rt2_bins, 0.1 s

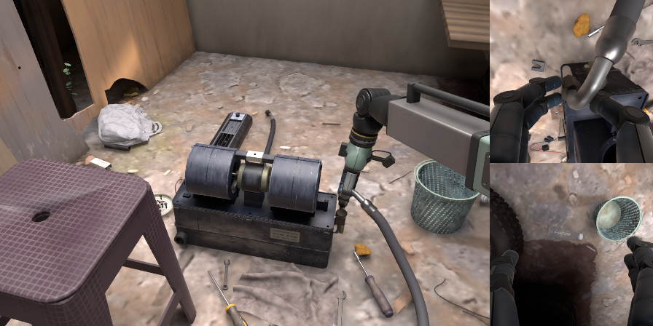R 654 107 410, 0 0 -100, 0 100 0, 126, tips 0 -75 146, 12 74 147, -12 74 147. L 522 529 153, -13 11 -99, -99 5 14, 22, tips 0 20 146, 12 -19 147, -12 -18 147. Camera -313 536 857, 77 23 -60, 27 -96 -1

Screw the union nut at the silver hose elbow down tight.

0 128 128 128 128 128 128 0 128 128 128 128 128 128 128 128 128 128 128 128 128 128 128 244 128 120 125 128 132 126 128 132 126
